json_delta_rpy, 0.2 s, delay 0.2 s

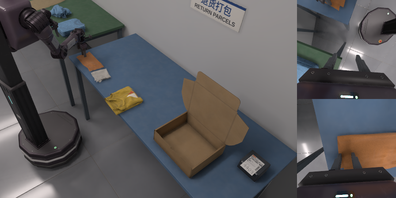R 509 -16 814, 3 -3 -100, -27 -96 2, 30. L 408 202 942, 7 -5 -100, -100 0 -7, 60. Base. Camera -608 -1486 2042, 59 41 -70, 60 -80 4

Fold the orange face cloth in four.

{"right": {"position": {"x": -0.9, "y": -3.1, "z": -1.1}, "rotation": {"roll": -0.2, "pitch": 0.1, "yaw": 0.0}, "grip": 0.10}}
